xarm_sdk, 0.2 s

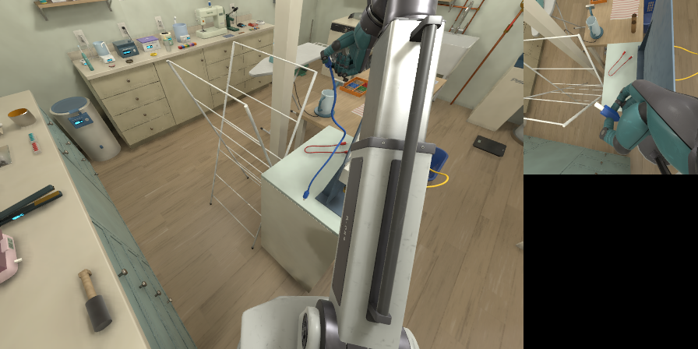R 605 8 1465, 19 78 -59, 43 -61 -67, 0, tips 18 35 104, 19 60 102, 7 33 70, -8 28 63, -17 31 56. Base. Head 0 49. Camera 31 171 1682, 66 0 -75, 0 -100 0
arm.set_servo_cartesian([604.5, 8.5, 1464.6, -131.5, -27.0, 8.5])
arm.set_gripper_position(0)
arm.move_thumb(18.4, 34.8, 104.3)
arm.move_index(19.5, 59.8, 102.2)
arm.move_middle(6.9, 32.6, 69.8)
arm.move_ring(-8.0, 28.4, 63.2)
arm.move_little(-17.1, 31.0, 55.7)
base.move(0.0, 0.0, 0.0)
head.move(0.0, 48.7)

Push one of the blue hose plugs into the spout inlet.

arm.set_servo_cartesian([604.5, 7.4, 1464.7, -131.5, -26.9, 8.5])
arm.move_thumb(20.0, 45.7, 98.5)
arm.move_index(21.0, 50.8, 96.4)
arm.move_middle(6.9, 32.7, 69.8)
arm.move_ring(-7.7, 28.8, 61.3)
arm.move_little(-16.2, 31.0, 56.3)
base.move(-31.8, -37.0, 1.8)
head.move(0.0, 48.6)
